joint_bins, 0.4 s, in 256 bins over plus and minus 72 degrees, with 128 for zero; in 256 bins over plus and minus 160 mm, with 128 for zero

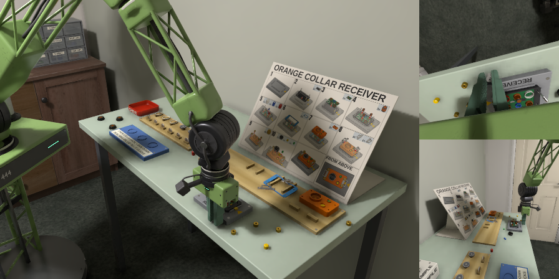R joints 5 44 105 0 31 -64, 845 -70 822, 0 0 -100, -85 53 0, 12. Torso joints 589. Camera 1069 -729 1410, -30 84 -46, 94 33 -1

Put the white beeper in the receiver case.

128 127 128 128 129 128 0 128
